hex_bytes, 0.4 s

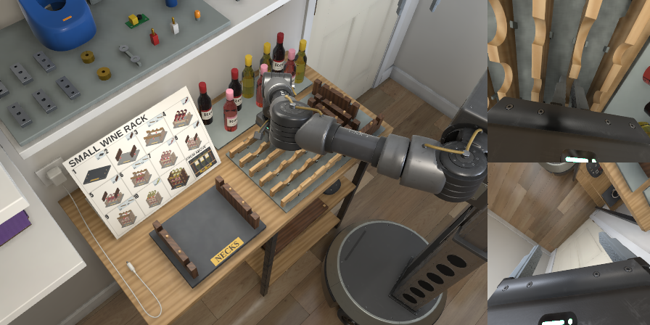R 594 925 1219, 0 100 0, -99 0 -15, 110. L 95 1191 848, 0 100 0, -67 -1 75, 11. Base. Camera 1216, 0 84 54, 100 0 0

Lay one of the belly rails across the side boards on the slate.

800800800800800800000808804776800800800FF9800800800
